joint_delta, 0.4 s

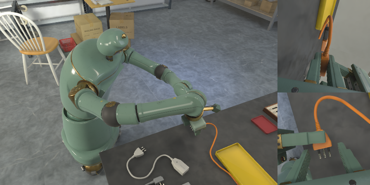R joints -35 146 78 56 -92 108 -47, 746 -244 72, 11 34 -93, 60 -77 -21, 55. L joints 106 -7 -61 62 -129 36 -95, 767 -221 62, 50 -84 -21, 14 -15 98, 13. Torso joints 13. Camera 716 -863 741, -25 72 -64, 94 33 0

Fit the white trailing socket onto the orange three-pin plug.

R545416485630465460687500 L505505505470561487436487
